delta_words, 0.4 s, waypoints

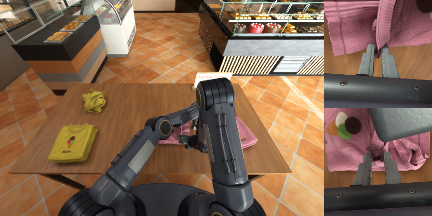R 119 749 394, -38 77 51, 90 43 1, 18. L 132 752 534, -38 89 25, -92 -39 0, 10. Base. Head 0 49. Camera 1592, 0 75 66, 100 0 0

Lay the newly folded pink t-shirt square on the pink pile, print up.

R left 4 up 2 tipaway 0 open 3 L left 4 up 1 tipaway 0 open 12 B500500500 E501500
